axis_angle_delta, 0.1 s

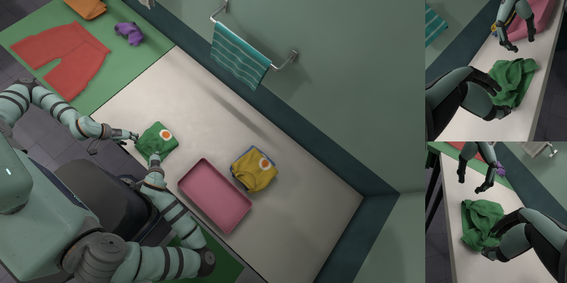R 347 -78 68, 4 14 -99, 75 65 12, 30, tips 12 18 104, 18 61 105, 3 60 105. L 340 64 69, 6 -14 -99, -81 57 -13, 30, tips 13 -18 104, 18 -60 105, 3 -60 105. Base. Camera 286 -330 1037, 29 13 -95, 65 -75 10

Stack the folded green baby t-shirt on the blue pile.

right position: 2.1 -0.8 1.6; rotation: -0.30 -0.03 0.95 6.5; gripper: 3.0; thumb: 0.0 0.0 0.0; index: 0.0 0.0 0.0; middle: 0.0 0.0 0.0
left position: 2.2 1.2 1.6; rotation: 0.29 -0.03 -0.96 6.8; gripper: 3.0; thumb: 0.0 0.0 0.0; index: 0.0 0.0 0.0; middle: 0.0 0.0 0.0
base: 0.0 0.0 0.0
